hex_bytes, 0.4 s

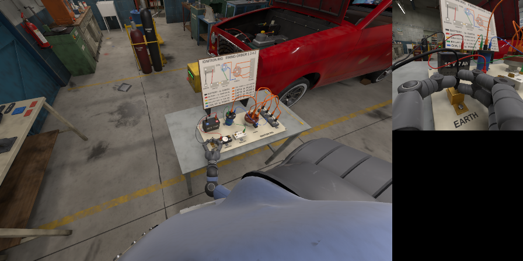R 126 837 562, 9 2 100, 100 -1 -9, 2, tips 0 -14 158, 15 10 160, -15 11 160. Base. Camera 1722, 0 79 62, 100 0 0

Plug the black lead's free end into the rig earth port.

8457F77E6800800800DC480078D82380087C81A80088F825800800800
